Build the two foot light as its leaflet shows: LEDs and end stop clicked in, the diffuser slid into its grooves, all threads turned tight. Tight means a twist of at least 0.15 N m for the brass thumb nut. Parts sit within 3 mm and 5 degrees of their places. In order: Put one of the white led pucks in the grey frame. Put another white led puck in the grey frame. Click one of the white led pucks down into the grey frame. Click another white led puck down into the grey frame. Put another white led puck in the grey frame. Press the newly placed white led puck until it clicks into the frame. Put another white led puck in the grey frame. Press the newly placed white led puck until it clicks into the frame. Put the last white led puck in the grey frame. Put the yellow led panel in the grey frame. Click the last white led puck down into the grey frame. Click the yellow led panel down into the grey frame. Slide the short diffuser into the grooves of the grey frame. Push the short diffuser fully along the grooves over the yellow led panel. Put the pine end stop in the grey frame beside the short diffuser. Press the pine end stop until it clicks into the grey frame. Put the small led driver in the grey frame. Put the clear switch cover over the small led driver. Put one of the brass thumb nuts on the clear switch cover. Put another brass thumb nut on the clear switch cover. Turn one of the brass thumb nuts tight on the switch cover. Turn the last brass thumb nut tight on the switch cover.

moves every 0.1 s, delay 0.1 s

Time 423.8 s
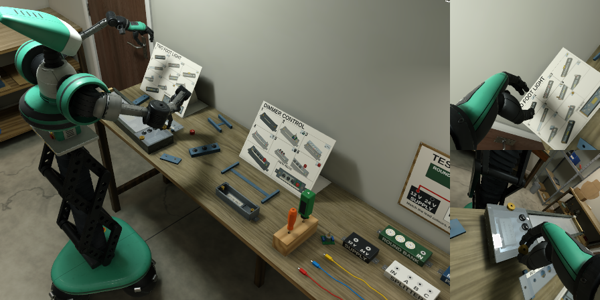C538 R431817698501600500400501509017t515531624i524563625m506564625r490540560l479540555e437748624 L400743788524594525412532466040t515481624i523426625m506426626r490460566l478461560e294740746

R501499499501545500500m500492497l500501498
R500499499500545500500r500501498l500501498
R500500500500545500500i498492497r500501498l500501498
R501500500500545500500
R500500499501545499500e500502470
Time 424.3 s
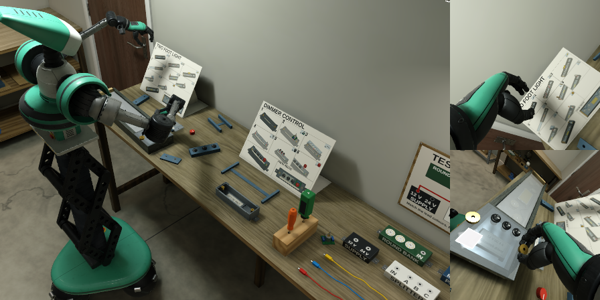C538 R431818698500600499440501580017t516532624i524563625m506564625r490542557l478542552e442750601 L400743788524594525412532466040t515481624i523426625m506426626r490460566l478461560e294740746

R500500499501545500500i499492498r499501499l500500499e492514474
R500500499500545500500
R500500500500544500500e486521491
R500500500500545500500
R501500500500546500500
